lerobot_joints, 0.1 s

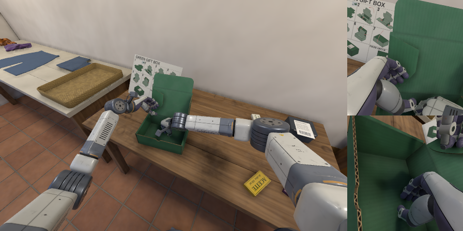R joints 64 25 -90 83 38 -49 49, 612 -34 16, 3 -3 -100, 90 44 2, 16, tips 16 34 122, 20 64 123, 4 67 124, -12 70 121, -27 72 109. L joints 41 13 -26 73 59 -54 22, 685 20 145, -5 -73 -68, -99 14 -7, 43, tips 14 -17 124, 21 -76 125, 3 -73 125, -13 -77 122, -27 -79 109. Torso joints 706. Base. Head -7 45. Camera 126 -9 640, 71 -9 -70, -12 -99 0
{"right_j1.pos": 64.4, "right_j2.pos": 24.8, "right_j3.pos": -90.3, "right_j4.pos": 83.3, "right_j5.pos": 37.7, "right_j6.pos": -49.4, "right_j7.pos": 48.7, "right_grip.pos": 17, "right_thumb_x.pos": 15.7, "right_thumb_y.pos": 34.1, "right_thumb_z.pos": 121.7, "right_index_x.pos": 20.3, "right_index_y.pos": 63.6, "right_index_z.pos": 123.4, "right_middle_x.pos": 4.2, "right_middle_y.pos": 67.4, "right_middle_z.pos": 124.4, "right_ring_x.pos": -12.3, "right_ring_y.pos": 69.7, "right_ring_z.pos": 121.2, "right_little_x.pos": -27.2, "right_little_y.pos": 72.0, "right_little_z.pos": 109.3, "left_j1.pos": 41.2, "left_j2.pos": 12.6, "left_j3.pos": -26.3, "left_j4.pos": 72.7, "left_j5.pos": 58.6, "left_j6.pos": -54.2, "left_j7.pos": 21.9, "left_grip.pos": 45, "left_thumb_x.pos": 14.4, "left_thumb_y.pos": -17.1, "left_thumb_z.pos": 124.4, "left_index_x.pos": 21.4, "left_index_y.pos": -76.3, "left_index_z.pos": 124.9, "left_middle_x.pos": 3.4, "left_middle_y.pos": -73.5, "left_middle_z.pos": 124.8, "left_ring_x.pos": -12.7, "left_ring_y.pos": -77.4, "left_ring_z.pos": 121.8, "left_little_x.pos": -27.0, "left_little_y.pos": -79.4, "left_little_z.pos": 109.3, "t1.pos": 705.5, "forward.pos": 0.0, "left.pos": 0.0, "turn_left.pos": 0.0, "pan.pos": -7.1, "tilt.pos": 44.7}

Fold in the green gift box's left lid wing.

{"right_j1.pos": 63.4, "right_j2.pos": 24.2, "right_j3.pos": -91.2, "right_j4.pos": 81.3, "right_j5.pos": 38.0, "right_j6.pos": -48.7, "right_j7.pos": 48.1, "right_grip.pos": 29, "right_thumb_x.pos": 14.8, "right_thumb_y.pos": 26.0, "right_thumb_z.pos": 124.1, "right_index_x.pos": 20.9, "right_index_y.pos": 68.0, "right_index_z.pos": 124.9, "right_middle_x.pos": 4.3, "right_middle_y.pos": 68.1, "right_middle_z.pos": 125.1, "right_ring_x.pos": -12.3, "right_ring_y.pos": 69.3, "right_ring_z.pos": 121.2, "right_little_x.pos": -27.4, "right_little_y.pos": 72.2, "right_little_z.pos": 109.3, "left_j1.pos": 40.9, "left_j2.pos": 13.0, "left_j3.pos": -27.0, "left_j4.pos": 73.5, "left_j5.pos": 57.7, "left_j6.pos": -53.1, "left_j7.pos": 23.1, "left_grip.pos": 47, "left_thumb_x.pos": 14.6, "left_thumb_y.pos": -17.2, "left_thumb_z.pos": 124.4, "left_index_x.pos": 21.5, "left_index_y.pos": -76.9, "left_index_z.pos": 124.9, "left_middle_x.pos": 4.4, "left_middle_y.pos": -77.7, "left_middle_z.pos": 125.1, "left_ring_x.pos": -12.7, "left_ring_y.pos": -76.9, "left_ring_z.pos": 121.8, "left_little_x.pos": -27.1, "left_little_y.pos": -78.8, "left_little_z.pos": 109.3, "t1.pos": 703.8, "forward.pos": 0.1, "left.pos": 0.0, "turn_left.pos": 0.0, "pan.pos": -7.1, "tilt.pos": 44.7}
